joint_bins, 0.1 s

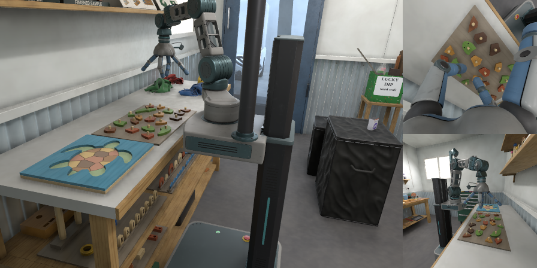R joints 65 -33 15 95 0 70 -122, 455 -356 1026, 0 0 -100, 1 100 0, 27, tips 0 -23 157, 124 0 138, 0 23 157, -124 0 138. Torso joints 595. Base. Camera -183 1101 1309, 26 -89 -36, -96 -29 3

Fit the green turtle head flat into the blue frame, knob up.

129 128 135 136 128 113 129 43 128 128 128 128 128 128 128 128 128 128 128 128 128 128 128 128
